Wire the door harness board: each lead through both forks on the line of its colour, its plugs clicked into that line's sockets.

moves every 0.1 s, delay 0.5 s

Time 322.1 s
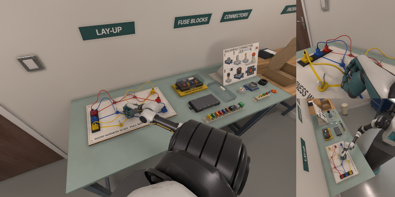C546 R461669368443581485446477581000t518537606i519552608m506543572r490540564l479539558e560626301 E448545

Rm500500497l500500498
Rm500500497r500501498l500501498
Rm500500497r500501498
R500498499m500501498l500501499
Rr500501499l500501499
R500499499m500501499
Rr499501499l500501499
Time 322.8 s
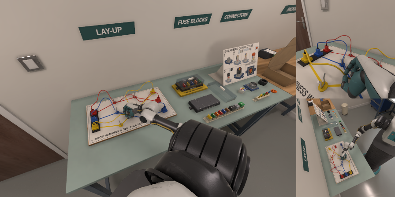C546 R461669368443581485446477581000t518537607i519551609m506543566r490540559l479540553e560626301 E448545

Rr499501499
Rr499502499
R499495499500500498500
R498485499499500492500r500501500
R497475499499500486500
R495466497498500480500
R495466494498500475500
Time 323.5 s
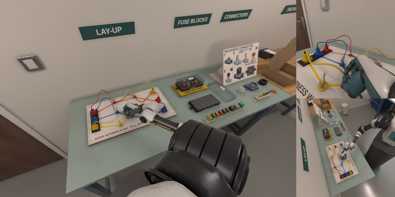C546 R461669368443581485446477581000t518537607i519551609m506545563r490542556l478542551e560626301 E448545

R495477487498501472500
R495490480497501471500
R494498475497501470500
R494500474497500471500
R495507479497499479500
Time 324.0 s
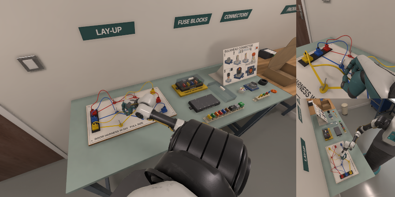C546 R461660367461591483443491582000t518537607i519551609m506545563r490543556l478542551e559624305 E448545

R497513488498499488500
R499512495
R500505498500500498500
hold
hold
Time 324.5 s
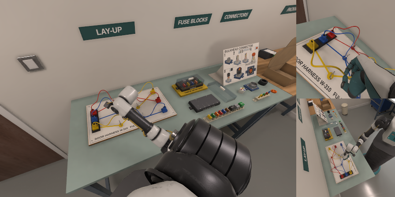C546 R461657357507598480447521583000t518537607i519551609m506545563r490543556l478542551e528636299 E448545

hold
hold
hold
hold
R500503498
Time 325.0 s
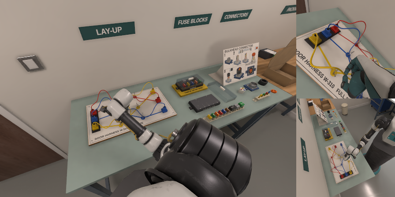C546 R461661355514597478449526582000t518537607i519551609m506545563r490543556l478542551e519638294 E448545

R499508497
R499515496
R499520498
R500523499
R501522501
R502518501
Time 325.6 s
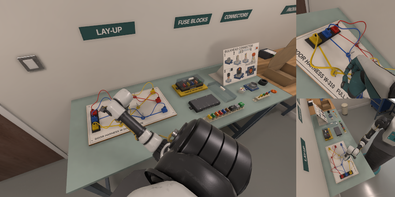C546 R461661355514597478449525582000t518537607i519551609m506545563r490543556l478542551e519638294 E448545

R502512501
R501506500
hold
hold
hold
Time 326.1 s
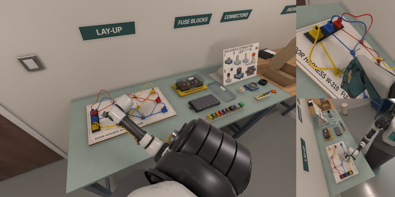C546 R461671355514597478449526582000t518537607i519551609m506545563r490543556l478542551e520640291 E448545

hold
hold
hold
hold
hold
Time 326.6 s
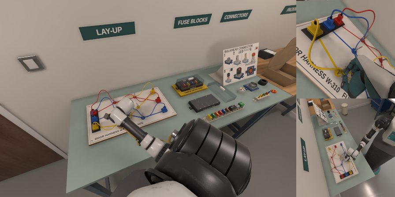C546 R461674356513597479449525582000t518537607i519551608m506545563r490543556l478542551e521640290 E448545

R499499499500500500500
hold
hold
hold
hold
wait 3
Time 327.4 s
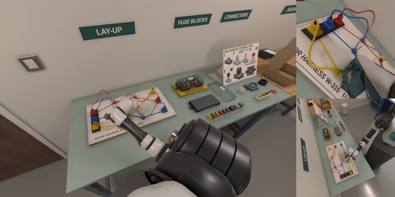C546 R461674356513597479448525582000t518537607i519551609m506545563r490543556l478542551e522640290 E448545

Ri502493495
Rt500502498i500501497m500500502r500499502l500499501
Rt499490501i498516500m500499507r500499503l501498505
Rt498483501i497525500r500498508l501497506
Rt498481502i497525500m500499508r500498507l501498506
R500500500t498487501i497520499m500500506
Rt499494500i498514500r500500502
Rt500498499i499511501r500500502l500500501
Rl500500501
hold
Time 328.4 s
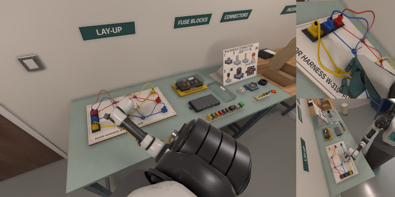C546 R461674356513597479448524582016t516524607i517568607m506544569r490541562l479539556e521640290 E448545

Ri499504503
Ri499503503
Ri499502503
Ri499501503
R500498499
R501489498i499501503
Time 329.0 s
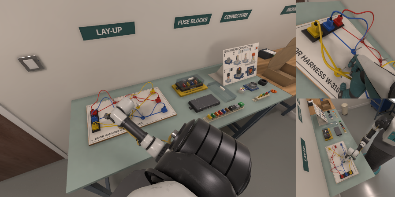C546 R461674356512597480448524582032t516516607i516582606m506544574r490540566l478539559e522640291 E448545

R502476498
R501461500499500499500i500497500
R503452501500501499500i501496498
R506450504501503500500
R514455510503508501500
R526462519506515502500
R534469526508520502500
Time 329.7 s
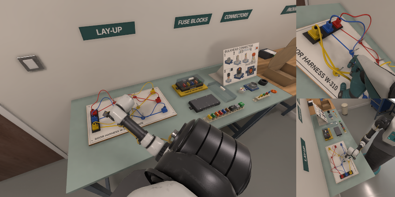C546 R462668355513597479449525582032t516516607i515582610m506544574r490540566l478539559e522639291 E448545

R539474529509523502500
R539475530510524502500
R538476529510524502500
R533478526510521503500
R526483521508517502500
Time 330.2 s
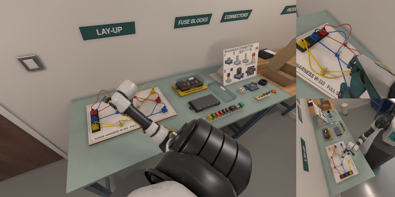C546 R469647361509598483461519590030t516516607i516578608m506544574r490540566l478539559e526635302 E448545

R517489513505511501500
R507494505
hold
R498499499500500500500
hold
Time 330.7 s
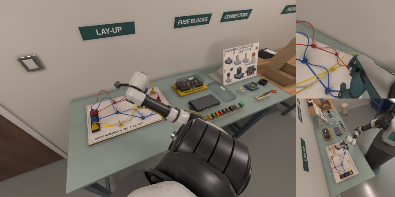C546 R487636376500600497497503600030t516516607i516578608m506544574r490540566l478539559e551620316 E448545

hold
hold
hold
hold
hold
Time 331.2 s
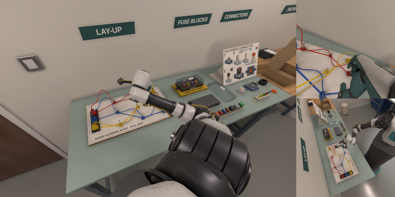C546 R490634379500600500504500600030t516516607i516578608m506544574r490540566l478539559e557614320 E448545

hold
hold
hold
hold
hold
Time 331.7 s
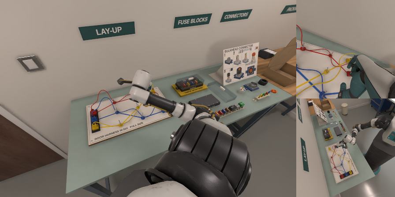C546 R490634379500600500504500600030t516516607i516578608m506544574r490540566l478539559e557613320 E448545

hold
hold
hold
hold
hold
